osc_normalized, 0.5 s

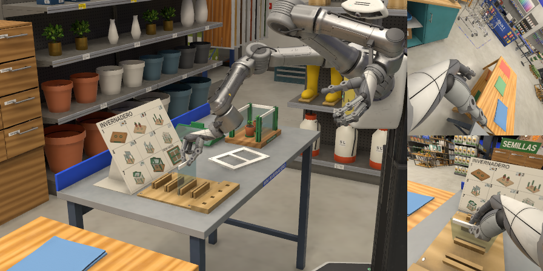R 734 155 124, 29 36 -89, 89 -43 11, 0, tips 17 43 133, 26 58 135, 7 57 135, -11 44 68. L 283 547 466, 93 3 -36, 19 -88 43, 104, tips 9 10 133, 25 -112 135, 6 -113 135, -11 -113 131. Base. Camera 545 2024 865, 6 -94 -32, -100 -7 -1

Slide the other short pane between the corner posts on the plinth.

[-0.003, -0.008, 0.143, -0.002, -0.001, -0.014, 1.00, 0.000, 0.000, 0.000, -0.007, -0.007, -0.001, -0.005, -0.007, -0.003, 0.000, 0.009, -0.035, 0.000, 0.000, 0.000, 0.000, 0.000, 0.000, -1.00, 0.000, 0.000, 0.000, 0.000, 0.000, 0.000, 0.000, 0.000, 0.000, 0.000, 0.000, 0.000, 0.000, 0.000, 0.000]
